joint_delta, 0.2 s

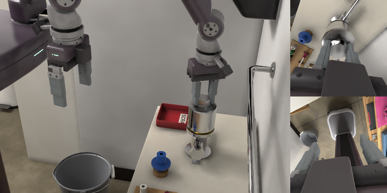R joints -42 11 25 118 0 26 42, 287 13 318, 0 0 -100, 0 -100 0, 94. L joints 13 53 18 73 0 35 113, 522 299 192, 0 0 -100, 81 58 0, 36. Torso joints 881. Camera 731 -605 758, -34 78 -52, 92 40 1

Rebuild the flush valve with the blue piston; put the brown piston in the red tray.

L501494505506507489573464
